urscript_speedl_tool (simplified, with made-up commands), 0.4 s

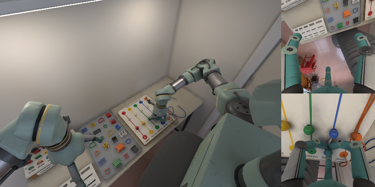R 118 753 471, 0 100 0, 95 0 32, 6, tips 0 -12 132, 10 7 131, -7 6 131. L -207 467 136, 0 100 0, 62 0 78, 142, tips 0 82 147, 71 -41 147, -71 -41 147. Base. Camera 1537, 0 73 69, 100 1 0

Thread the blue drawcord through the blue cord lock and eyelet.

right: speedl(in_tool([0.019, 0.002, 0.001, 0.00, 0.00, 0.00]), a=5)
right: rq_move(255)
right: set_thumb([0.000, 0.000, 0.000])
right: set_index([0.000, 0.000, 0.000])
right: set_middle([0.000, 0.000, 0.000])
left: speedl(in_tool([0.000, 0.000, 0.000, 0.00, 0.00, 0.00]), a=5)
left: rq_move(0)
left: set_thumb([0.000, 0.000, 0.000])
left: set_index([0.000, 0.000, 0.000])
left: set_middle([0.000, 0.000, 0.000])
set_base([0.000, 0.000, 0.000])
